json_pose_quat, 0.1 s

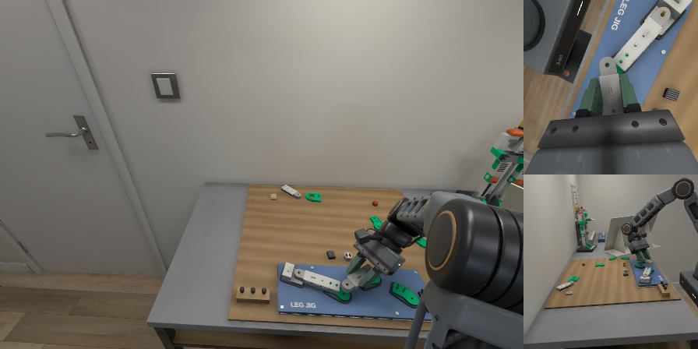R 385 -46 81, -36 54 -77, 83 55 0, 29. Base. Camera 28 173 622, 82 6 -57, 7 -100 0
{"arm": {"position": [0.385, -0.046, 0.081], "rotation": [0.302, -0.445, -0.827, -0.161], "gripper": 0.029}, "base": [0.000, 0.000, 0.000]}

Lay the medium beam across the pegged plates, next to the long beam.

{"arm": {"position": [0.385, -0.046, 0.078], "gripper": 0.000}}
